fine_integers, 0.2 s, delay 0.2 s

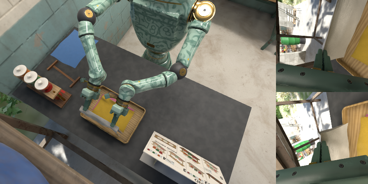R 743 -101 190, 82 0 -58, -58 0 -82, 2. L 744 81 193, 82 0 -57, -57 -1 -82, 2. Base. Camera 820 296 1035, -33 -21 -92, -49 87 -2
74268,-10100,19032,-16446,16447,-8509,189,74357,8068,19281,-16442,16350,-8611,191,0,0,0

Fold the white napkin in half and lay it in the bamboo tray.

73352,-10206,16572,-16441,16448,-8519,0,73443,7997,16826,-16434,16340,-8605,0,5,-14,0
